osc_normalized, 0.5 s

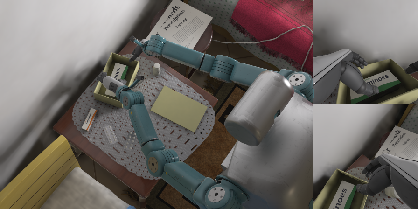R 827 -139 96, 33 51 -79, 26 -86 -44, 34, tips 15 22 124, 21 71 125, 4 71 125. L 828 -7 91, 31 -52 -80, -93 -36 -13, 69, tips 15 -5 124, 21 -89 125, 4 -89 125. Camera 268 572 1766, 19 -33 -93, -80 -59 4

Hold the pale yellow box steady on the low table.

[-0.008, 0.006, -0.172, 0.000, 0.006, 0.014, 0.59, 0.001, 0.023, 0.000, 0.000, -0.043, 0.001, 0.000, -0.043, 0.001, -0.004, -0.027, -0.234, -0.027, -0.026, -0.001, -0.44, 0.000, 0.000, 0.000, 0.000, 0.000, 0.000, 0.000, 0.000, 0.000]
